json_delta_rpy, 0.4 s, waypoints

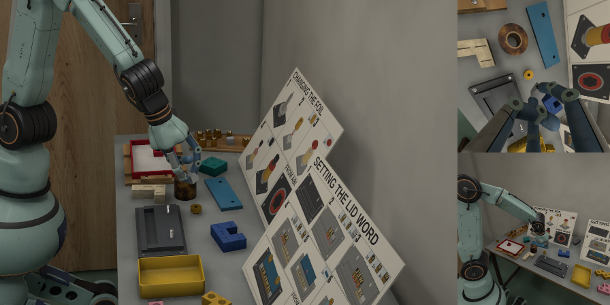R 343 -219 109, 38 1 -93, 67 -69 27, 25, tips 0 29 102, 16 8 148, -14 7 147. Base. Camera 182 -1805 901, 15 89 -42, 99 -16 1

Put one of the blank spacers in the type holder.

{"arm": {"position": {"x": -65.3, "y": -98.9, "z": -9.1}, "rotation": {"roll": 10.7, "pitch": 1.6, "yaw": -26.7}, "grip": 0.07, "thumb": {"thumb_x": 0.0, "thumb_y": -0.3, "thumb_z": -0.7}, "index": {"index_x": -13.9, "index_y": -3.9, "index_z": -6.9}, "middle": {"middle_x": 11.6, "middle_y": 0.8, "middle_z": -4.0}}, "base": {"forward": 0.1, "left": 0.0, "turn_left": 0.0}}
